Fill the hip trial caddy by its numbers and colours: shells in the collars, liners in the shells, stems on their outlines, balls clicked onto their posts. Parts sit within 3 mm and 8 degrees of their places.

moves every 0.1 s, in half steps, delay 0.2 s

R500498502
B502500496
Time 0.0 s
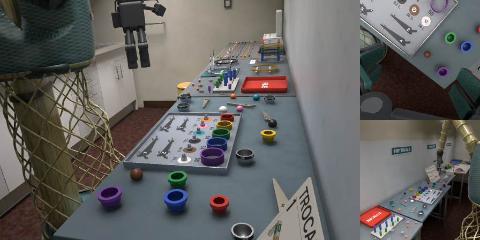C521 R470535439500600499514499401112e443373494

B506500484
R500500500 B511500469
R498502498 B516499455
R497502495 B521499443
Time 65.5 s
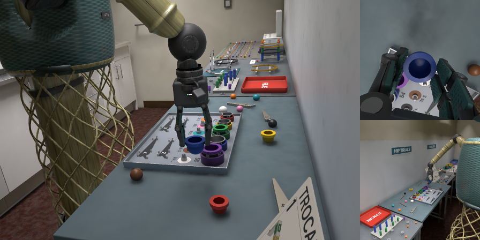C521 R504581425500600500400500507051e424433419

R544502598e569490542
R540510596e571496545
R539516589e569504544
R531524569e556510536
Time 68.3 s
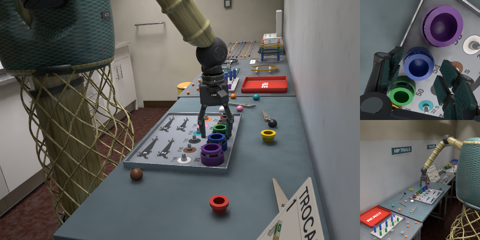C521 R518591452500600500400500507064e449437432

R491496392e444524454
R489500392e449526459
R490498396e454528464
R490498396e457528469
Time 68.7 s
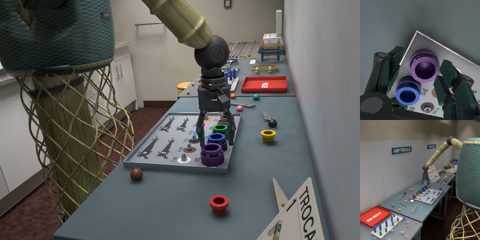C521 R516590429500600501400500507064e436442422

R490500394e461530472
R490502394e466532475
R490502396e472534478
R492504398e477532483
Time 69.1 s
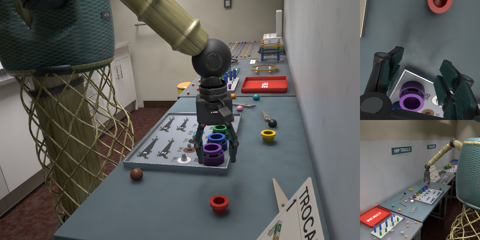C521 R514590409500600501400500507064e429447417

R492508409e486534487
R493516431e493530493
R498518459e501526496
R500512482
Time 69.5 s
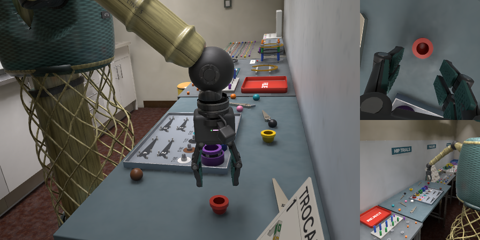C521 R512592386500600501400500507064e424456412

hold
hold
R500496502
R500500502
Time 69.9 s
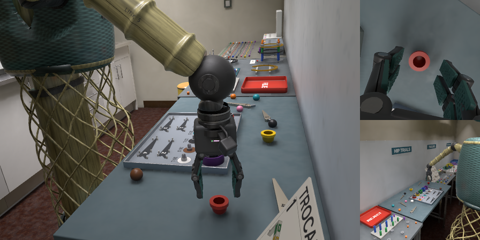C521 R512594384500600500400500507064e424458412

R502516502
R502530502
R502532502
R502526502
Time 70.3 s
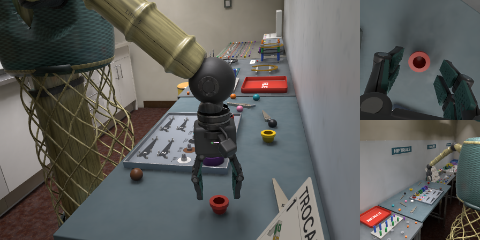C521 R512596384500600500400500507064e425459412

R499514504
hold
R500498502
hold
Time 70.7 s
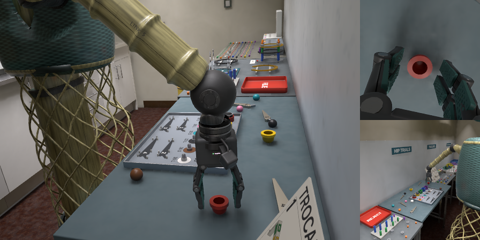C521 R512601384500600500400500507064e427462413

R500498502500500500460
R500498502500500500460
R500498502500500500460
R500498502500500500461
R502496500
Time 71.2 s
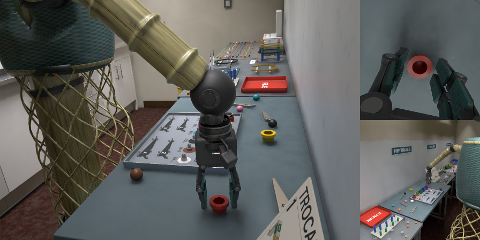C521 R512601384500600500400500507039e427462413

R502474502
R500450508e480468496
R505430536e480452498
R510428565e489438506
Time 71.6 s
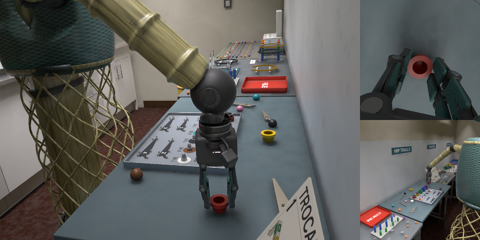C521 R512599384500600500400500507038e427461413

R515446591e507442514
R518470605e522452521
R521488612e532462525
R521494612e538470526
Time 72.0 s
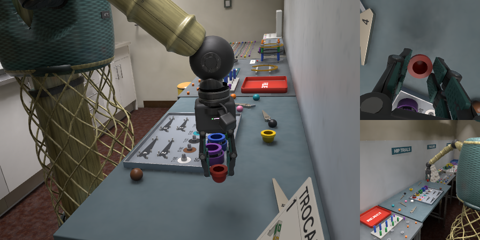C521 R514585399500600500400500507038e426447415

R519500612500500500500e543476529
R519500612e546474534
R519498612e550472538
R519498612e553476541
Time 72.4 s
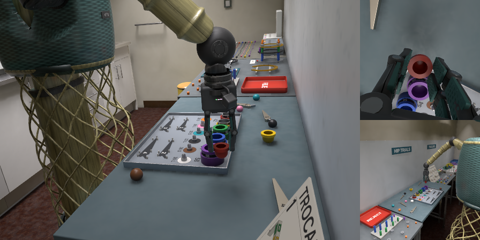C521 R518584420500600500400500507038e433442420

R519500612e555480543
R519500612e554482545
R519498612e555482550
R517498611e555484552
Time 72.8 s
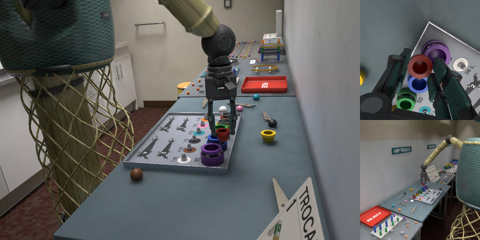C521 R522584444500600499400500507038e444436429

R519498612e556486556
R519500610e557488560
R519500610e557488564
R519500612e554490566
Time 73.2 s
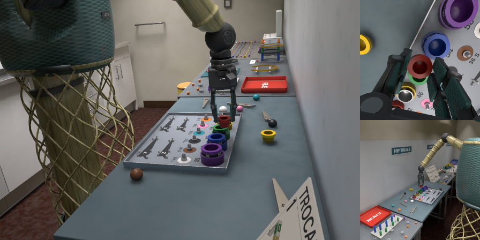C521 R527584468500600499400500507038e457432441

R519500612e554494568
R517502609e552496569
R518508607e551502571
R515516599e548510567
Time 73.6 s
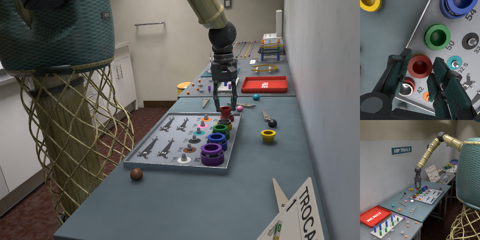C521 R532584495500600500400500507038e472430459

R512522572
R508524544
R502516519
hold
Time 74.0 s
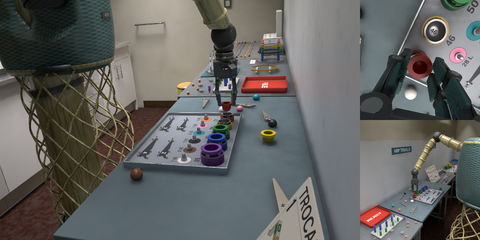C521 R534588512500600499400500507038e480431470

hold
R500500500
hold
hold
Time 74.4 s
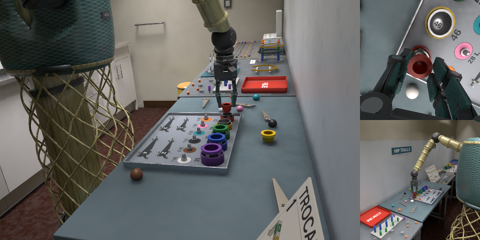C521 R535590514500600500400500507038e481433472

hold
R500500498
hold
hold
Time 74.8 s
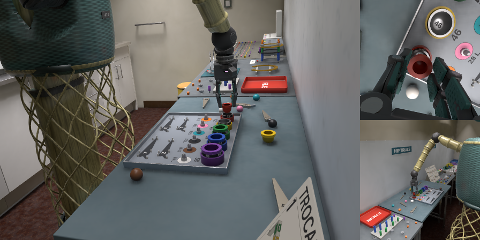C521 R535590514500600500400500507038e481433472

hold
R500518502
R502534502e513530505
R502538502
R500530500
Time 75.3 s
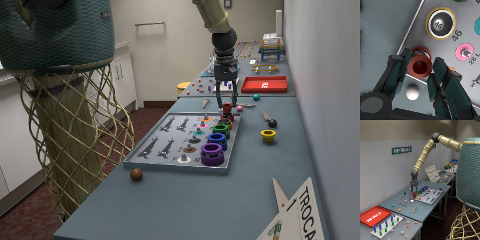C521 R535592514500600500400500507038e483436472

R500516500
hold
hold
R500504500500500500527
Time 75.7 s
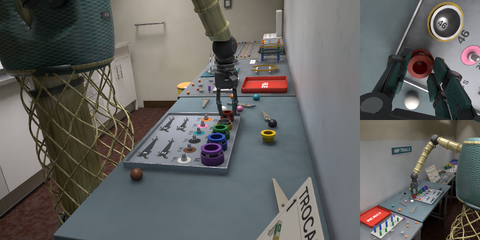C521 R535597514500600500400500507039e484439473

hold
hold
hold
R498494502
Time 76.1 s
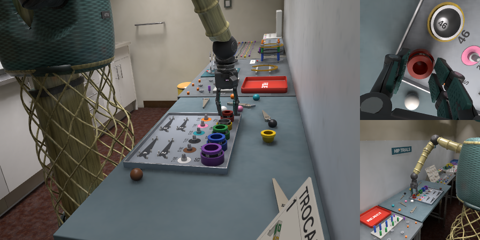C521 R535598514500600500400500507065e484439473

R500480498
R506464491
R520464463e475490460
R535472436e470508443
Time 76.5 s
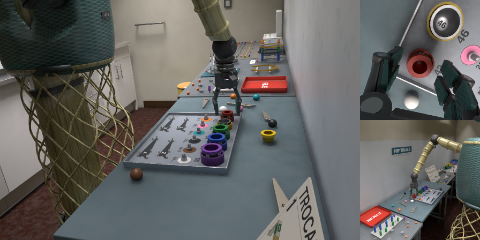C521 R535596514500600500400500507066e484438473

R543486417e471522439
R548494414e474526446
R547498416e479532453
R547500416e482536458
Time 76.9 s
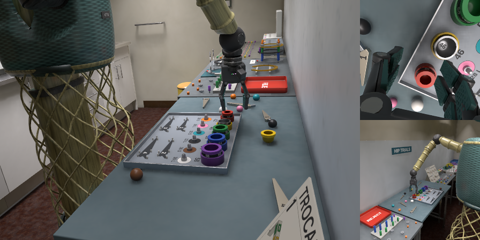C521 R542590502500600500400500507066e478438463

R546500413e483536462
R546504413e486536469
R545508419e489540473
R541510429
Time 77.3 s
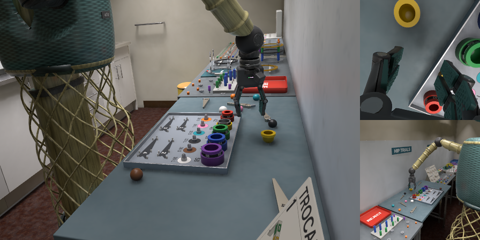C521 R552590483500600500400500507066e474446453

R528514451
R516518469
R509510485
R503502496
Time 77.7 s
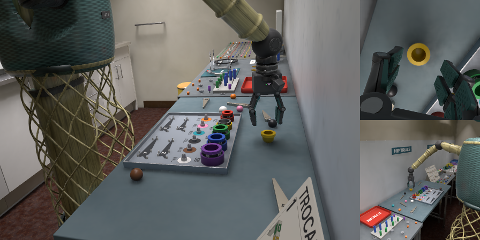C521 R560593468500600500400500507066e472454449

hold
hold
R500500502
hold
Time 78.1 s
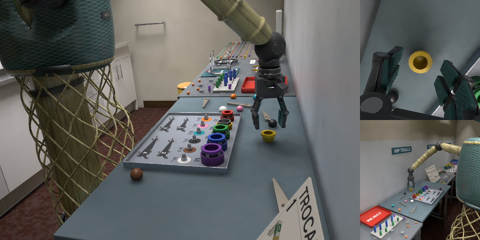C521 R561594466500600500400500507066e473456449

hold
R500500502
hold
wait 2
R498514502
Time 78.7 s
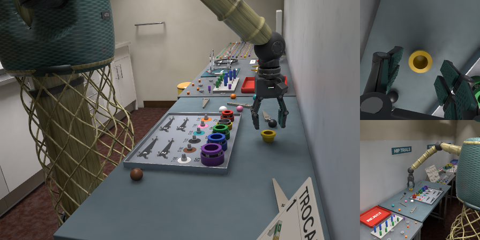C521 R561594466500600500400500507066e473456449

R498528502
R500532502
R502524502
R500514502
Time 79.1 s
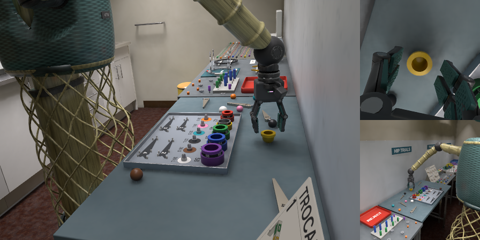C521 R561598466500600500400500507066e474458450

hold
hold
hold
hold
hold
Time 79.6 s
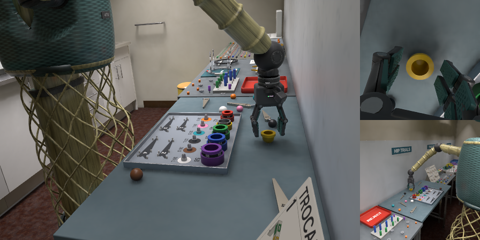C521 R561601466500600500400500507066e475460451

R500498500
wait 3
R500500500500500500460
R500498500500500500460
R500498502500500500460
R500500502500500500460
R500500500500500500490
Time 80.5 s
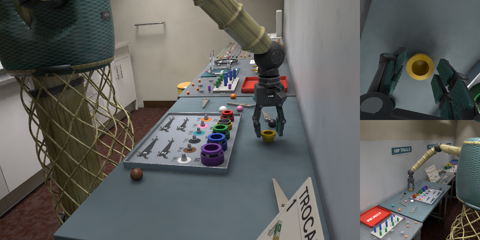C521 R561601466500600500400500507044e474460450

R500500500500500500490
R500488502500500500490e493496493
R497468504
R486450511
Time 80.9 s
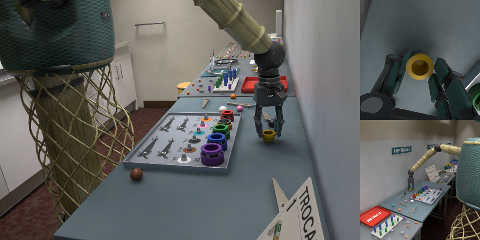C521 R561601466500600500400500507043e474460450

R466440530
R450446549e478430496
R435464563e485438503
R428484567e492446511
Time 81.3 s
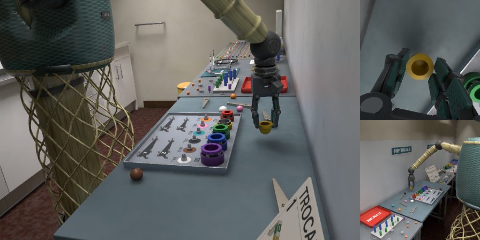C521 R558592469501600500400501507043e472451449

R427494569e498452518
R428502567e504460523
R430504566e507464528
R442508554e509474526
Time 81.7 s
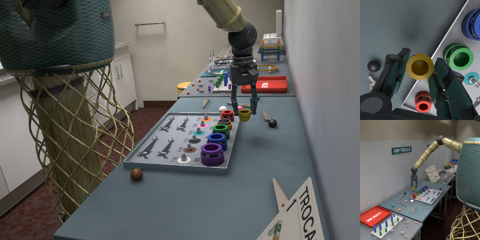C521 R543587483501600500400501507043e470438451

R460512537e510486520
R477512522e508498512
R490506508
hold
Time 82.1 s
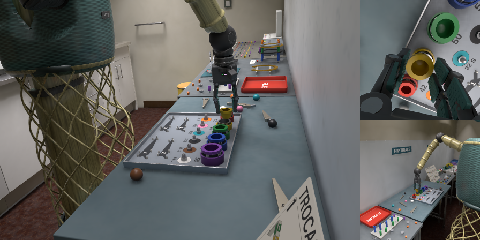C521 R531588494500600500400501507043e472432457

hold
hold
R502520502
R501538504
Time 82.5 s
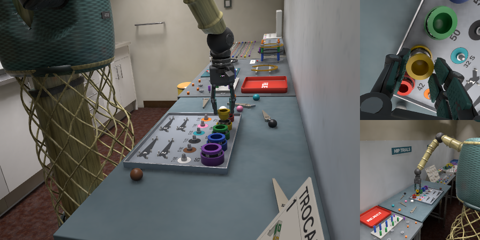C521 R529589495500600500400500507043e472432457

R501540504
R502530500
R498516500e504512499
Re501508496
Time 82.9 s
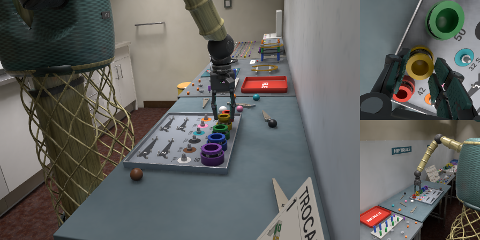C521 R530596496500600500400500507043e476437460

R500502500
hold
R500500500500500500519
hold
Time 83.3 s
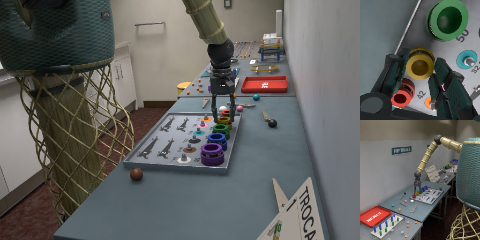C521 R530597496500600500400500507043e475438459

R500500500
hold
R499496504
R497482516
